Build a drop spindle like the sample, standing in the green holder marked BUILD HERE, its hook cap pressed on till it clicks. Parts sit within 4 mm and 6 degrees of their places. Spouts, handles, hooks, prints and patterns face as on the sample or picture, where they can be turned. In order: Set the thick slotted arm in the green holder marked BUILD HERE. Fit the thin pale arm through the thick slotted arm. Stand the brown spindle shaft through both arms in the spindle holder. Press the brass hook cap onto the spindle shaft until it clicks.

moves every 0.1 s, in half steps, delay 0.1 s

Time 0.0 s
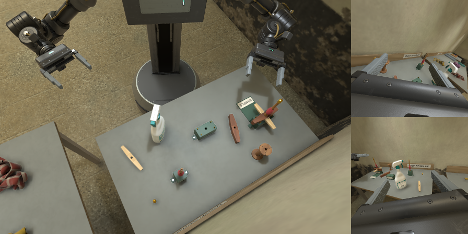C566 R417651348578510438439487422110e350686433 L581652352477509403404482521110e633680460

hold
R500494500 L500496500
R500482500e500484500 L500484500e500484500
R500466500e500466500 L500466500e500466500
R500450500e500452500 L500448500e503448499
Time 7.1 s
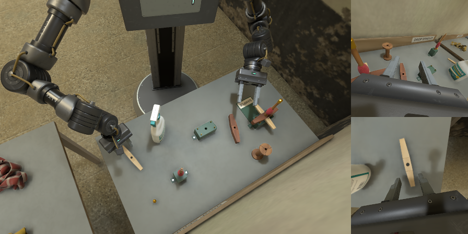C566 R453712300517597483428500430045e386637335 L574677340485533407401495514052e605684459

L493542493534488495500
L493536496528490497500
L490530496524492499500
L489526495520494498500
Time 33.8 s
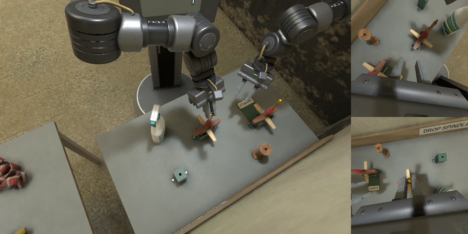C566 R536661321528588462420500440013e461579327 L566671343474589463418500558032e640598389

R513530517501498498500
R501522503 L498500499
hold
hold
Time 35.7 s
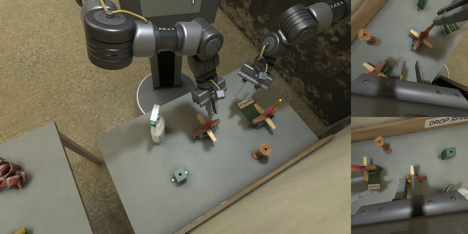C566 R538668324529588462421500439013e467584328 L566671343474589463418500558032e640598389

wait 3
R500504500
R501510498
R501514498
R501516498
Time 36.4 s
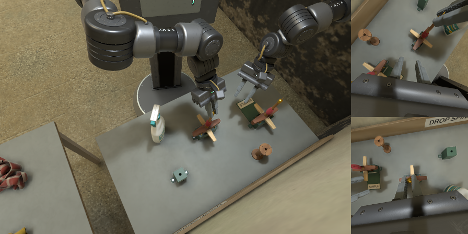C566 R538669325529588462421500439013e467585328 L566671343474589463418500558032e640598389

R501520498
R498526499
R499532497
R499534497
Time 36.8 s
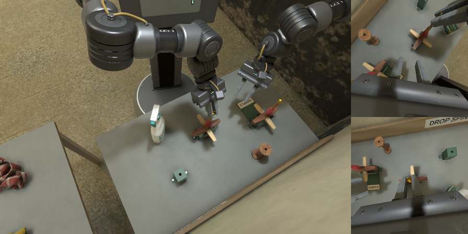C566 R538670324530587461421500439013e467586327 L565670343474589462418500558032e640598389

R499530497
R498528499
hold
hold
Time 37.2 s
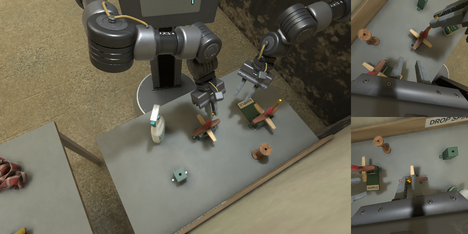C566 R539671324530587461421501439013e467587327 L565670343474589462418500558032e640598389

R498518499
R498512499
R497506501
R497502501502500504521
hold
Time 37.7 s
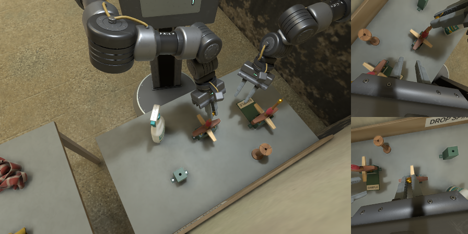C566 R538671324530587462421501439013e467587327 L566671343474589463418500558032e640598389

R499500502
R499500502
hold
hold
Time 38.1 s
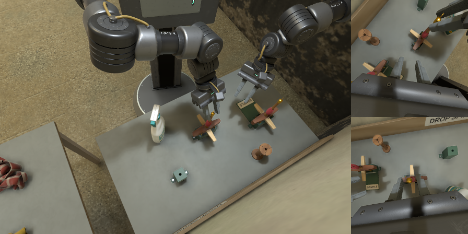C566 R538671324529588462421500439034e467587327 L566670343474589463418500558032e640598389

R499498502
R493492507
R488482516
R475468532500498500500
R467456545500492500500e485442509
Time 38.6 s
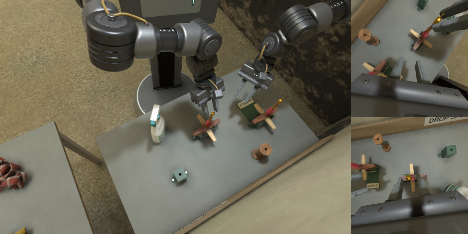C566 R537670326529588462421500439034e467586328 L566671343474589463418500558032e640598389

R460454555500480500500e473428509
R461462558498470499500e465442504
R462472556500466500500e459464498
R465478551500468500500
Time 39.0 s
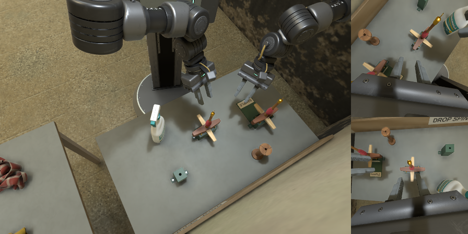C566 R530661337535587466430500429034e462574329 L566670343474589463418500558032e640598389

R475482539500476500500
R482486529500486500500
hold
R496498507
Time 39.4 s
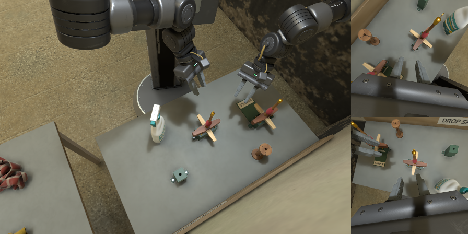C566 R525658344539587471441500420034e457571328 L566670343474589463418500558032e640598389

hold
hold
hold
R500500500
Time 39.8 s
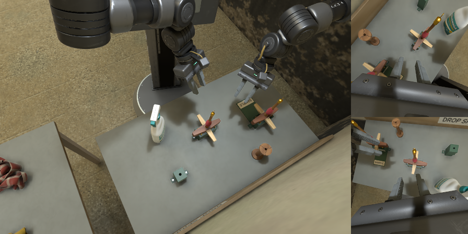C566 R525658344539588471441500420034e457570329 L566671343474589463418500558032e640598389

hold
hold
hold
hold
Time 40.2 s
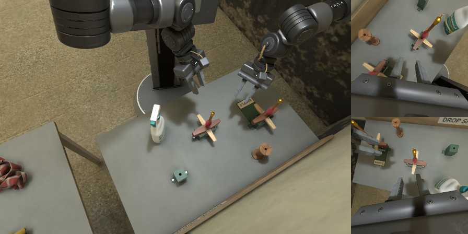C566 R525658344539588471441500420034e457570329 L566671343474589463418500558032e640598389

hold
hold
hold
hold
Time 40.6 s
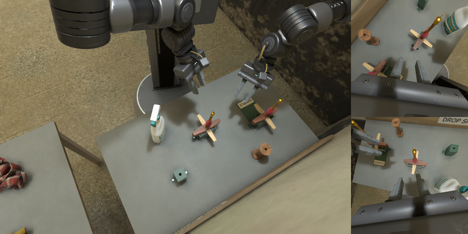C566 R525658344539588471441500420034e457570329 L566671343474589463418500558032e640598389

done
